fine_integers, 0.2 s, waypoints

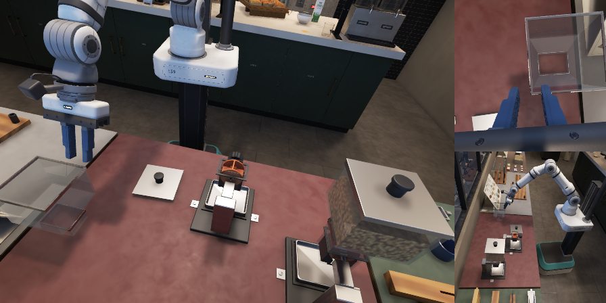R 709 -115 207, 36 -4 -93, -12 -99 0, 28. Camera 1063 185 577, -75 4 -66, -6 99 12
70943,-11502,20663,30597,-1793,5792,2762

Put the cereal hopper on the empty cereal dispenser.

72376,-11811,18593,30598,-1791,5781,2762
